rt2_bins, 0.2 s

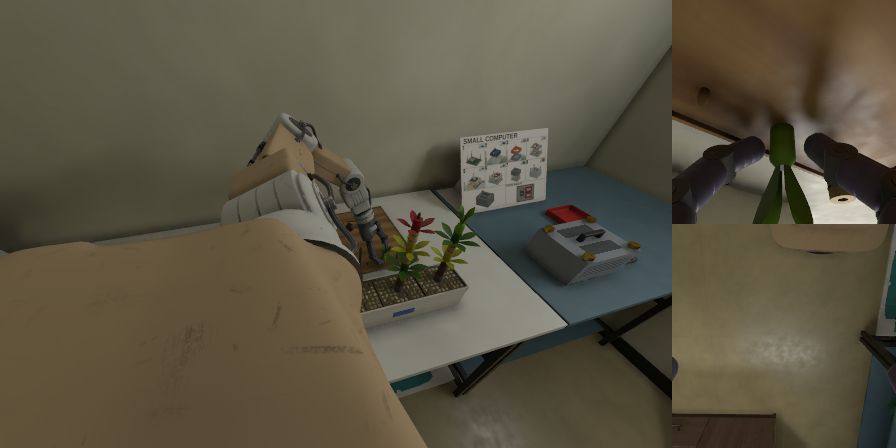R 366 -182 307, 0 0 -100, 0 100 0, 126, tips 0 -74 146, 0 74 147. L 306 564 24, 36 -34 -87, 69 73 0, 24, tips 0 21 146, 0 -20 146. Base. Head 77 40. Camera 39 85 615, 17 74 -65, 97 -23 0

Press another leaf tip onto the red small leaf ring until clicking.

0 128 128 128 128 128 128 0 128 128 128 128 128 128 128 128 128 128 128 128 209 128 127 127 128 128 128 128 128 128 128 128
